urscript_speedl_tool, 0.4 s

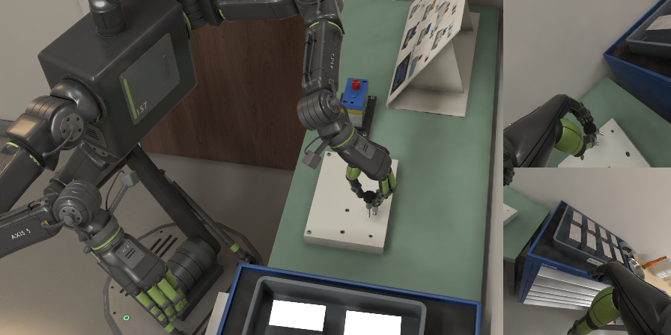R -279 1100 704, 0 100 0, 82 0 -57, 96, tips 15 -12 123, 21 106 124, 4 106 125, -13 107 122, -28 104 102. L 124 1156 939, 0 100 0, -93 0 37, 18, tips 15 -32 124, 23 -64 125, 6 -65 124, -10 -42 56, -22 -42 51. Base. Camera 1302, -7 74 66, 100 10 0

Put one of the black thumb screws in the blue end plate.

speedl(in_tool([0.000, 0.000, 0.000, 0.00, 0.00, 0.00]), a=5) # right
rq_move(0) # right
set_thumb([0.000, 0.000, 0.000]) # right
set_index([0.000, 0.000, 0.000]) # right
set_middle([0.000, 0.000, 0.000]) # right
set_ring([0.000, 0.000, 0.000]) # right
set_little([0.000, 0.000, 0.000]) # right
speedl(in_tool([-0.169, 0.127, -0.035, 0.01, 0.00, -0.73]), a=5) # left
rq_move(248) # left
set_thumb([0.000, 0.000, 0.000]) # left
set_index([0.000, 0.000, 0.000]) # left
set_middle([0.000, 0.000, 0.000]) # left
set_ring([0.000, 0.000, 0.000]) # left
set_little([0.000, 0.000, 0.000]) # left
set_base([0.000, 0.000, 0.000])
